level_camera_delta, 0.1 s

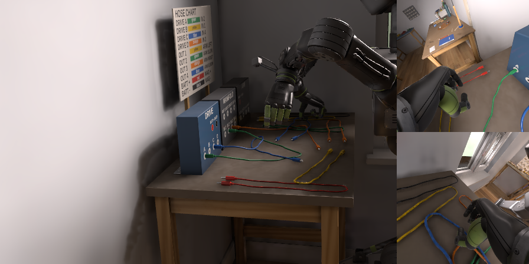R 425 484 1882, -1 98 19, 99 -1 11, 17, tips 17 24 107, 17 70 107, 6 43 74, -10 41 64, -22 40 59. L 181 367 1381, -23 97 7, 30 0 95, 9, tips 18 -30 107, 18 -64 108, 7 -43 74, -10 -40 66, -21 -39 59. Base. Camera 504, -2 26 97, 100 7 0

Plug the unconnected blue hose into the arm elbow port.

R489485493500487500500t500500500i500500500m500500500r500500501l500500501 L500500500500500500501t499501499i500500500m500499499r500500500l501500500 B500500500
